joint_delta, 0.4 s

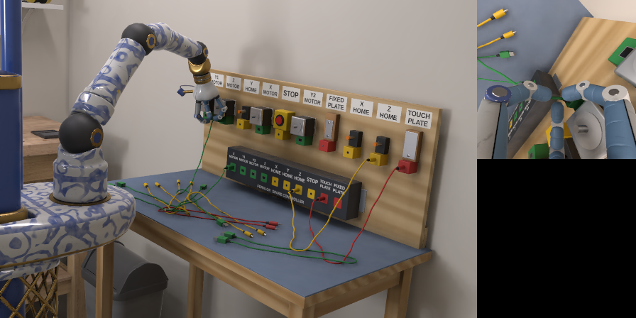R joints -21 38 -1 65 -6 58 22, 669 203 224, 34 2 -94, 94 3 34, 15, tips 0 -16 133, 14 8 133, -12 8 132. Torso joints 577. Base. Camera -687 -1415 582, 66 72 -23, 74 -67 7

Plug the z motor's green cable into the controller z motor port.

R454380482662481479578501t500500500i500500500m498500501 B500500500
